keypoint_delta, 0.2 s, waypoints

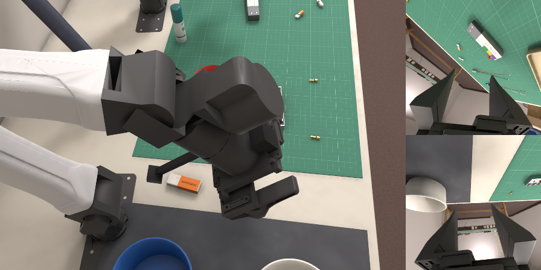R 26 491 229, 59 81 0, -6 4 100, 73. L 60 483 816, 61 79 -9, -36 38 85, 75. Camera 1426, -8 83 56, 100 10 0

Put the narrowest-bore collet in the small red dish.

R510500522497505557491502472
